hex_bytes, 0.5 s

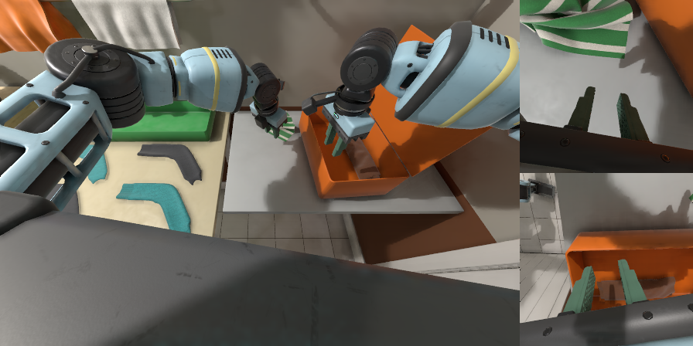R 193 345 307, 8 100 1, -27 1 96, 32. L 44 443 462, 18 96 20, 72 1 -69, 31. Base. Head 9 57. Camera 1308, 0 84 54, 100 0 0

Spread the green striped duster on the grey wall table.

8FD74D88A8157BCA51B47A7F821A168618AB674B7D800800800800800
